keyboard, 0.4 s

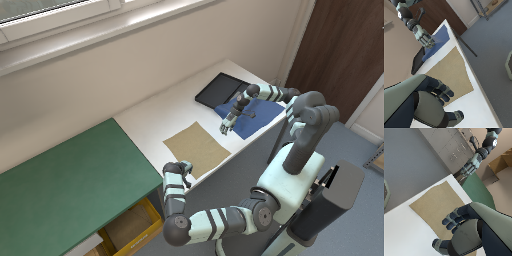R 196 1002 837, -1 100 0, -77 0 -64, 28, tips 12 19 104, 18 60 105, 3 60 105, -10 60 102. L -33 1005 565, 0 100 1, -50 0 -87, 28, tips 13 -19 104, 18 -60 105, 3 -60 105, -10 -60 102. Base. Camera 1875, -1 76 65, 100 1 0

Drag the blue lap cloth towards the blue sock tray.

R> w1 L> w1 B -18 -120 -2.8
